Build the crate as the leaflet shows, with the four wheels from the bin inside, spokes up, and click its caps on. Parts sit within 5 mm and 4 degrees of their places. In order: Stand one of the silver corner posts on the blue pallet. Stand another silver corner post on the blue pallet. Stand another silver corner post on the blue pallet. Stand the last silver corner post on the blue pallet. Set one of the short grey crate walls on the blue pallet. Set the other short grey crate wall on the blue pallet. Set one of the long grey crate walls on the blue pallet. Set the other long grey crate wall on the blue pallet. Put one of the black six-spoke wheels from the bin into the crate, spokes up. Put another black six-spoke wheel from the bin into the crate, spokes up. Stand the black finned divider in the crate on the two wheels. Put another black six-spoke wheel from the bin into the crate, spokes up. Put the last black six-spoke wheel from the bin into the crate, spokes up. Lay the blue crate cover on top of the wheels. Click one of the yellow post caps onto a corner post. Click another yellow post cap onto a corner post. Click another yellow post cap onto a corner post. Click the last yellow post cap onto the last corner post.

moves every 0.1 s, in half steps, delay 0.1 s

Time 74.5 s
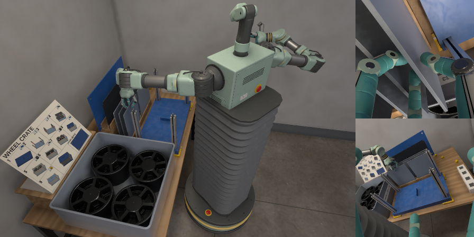C543 R601661613402513511517586548142t500418646i571541646m429541646e693667547 L413740545500600500598500481016t500516646i514492647m486492647e436651485

Lt500495500i495503500m505503500
Lt500501500i495503500m505503500
Lt500501499i499501499m506503499
Lm506504499
Lt500492497i491505495m508505495
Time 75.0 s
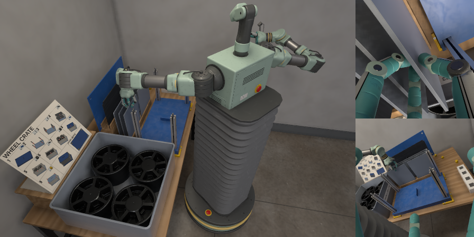C543 R601661613402513511517586548142t500418646i571541646m429541646e693667547 L413740545500600500598500481007t500515647i509494647m492495647e436651485

Lt500480490i477513484m521513483
Lt500471482i467519471m531519469
Lt500470479i467520467m533520465
Lm532520467
Lt500471480i468520468
L501488497
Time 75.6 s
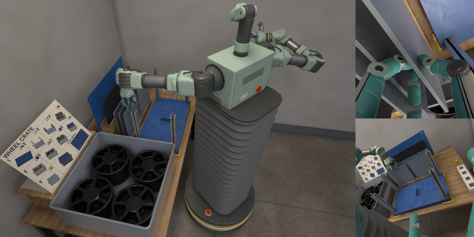C543 R601661613402513511517586548142t500418646i571541646m429541646e693667547 L413740545500600500598500481000t500511646i505496645m495496646e437651485

L501474497
L501448497
L501420497
L501392497
L501370497
